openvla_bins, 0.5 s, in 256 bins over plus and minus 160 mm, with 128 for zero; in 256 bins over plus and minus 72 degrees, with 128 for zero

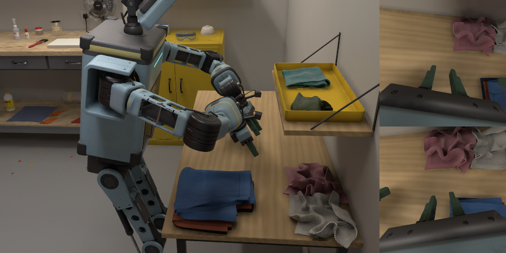R 245 91 1548, 52 74 42, 10 44 -89, 32. L 285 16 1699, 57 80 19, -32 43 -85, 34. Base. Camera 1717, -4 -89 -45

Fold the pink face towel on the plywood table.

128 128 128 128 128 128 74 128 128 128 128 128 128 78 127 81 128
